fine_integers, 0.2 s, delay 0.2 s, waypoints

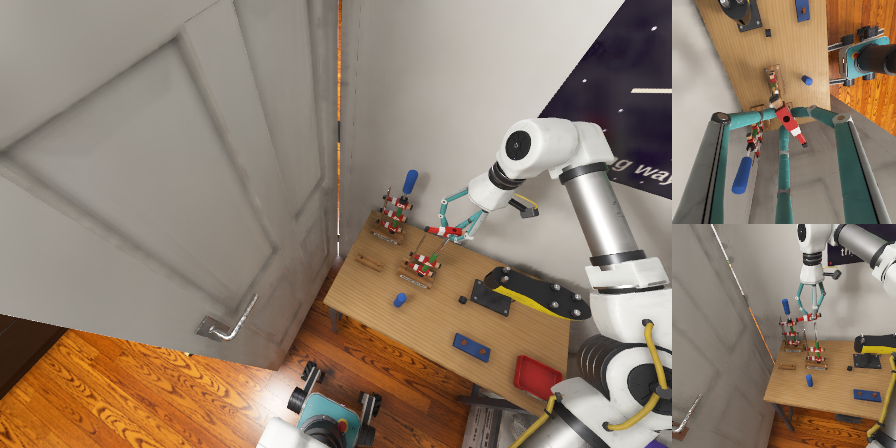R 643 -111 381, -3 10 -99, -69 72 10, 22, tips 0 -18 200, 15 8 200, -15 8 199. Base. Camera 213 21 986, 46 21 -86, 40 -91 -1
64253,-11112,38079,-11598,29088,1674,2211,0,-1783,19987,1548,821,20006,-1475,847,19894,0,0,0

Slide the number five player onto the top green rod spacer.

65604,-11588,37656,-9060,30152,1945,837,0,-1368,19890,726,283,19717,-1077,791,19763,4,28,2
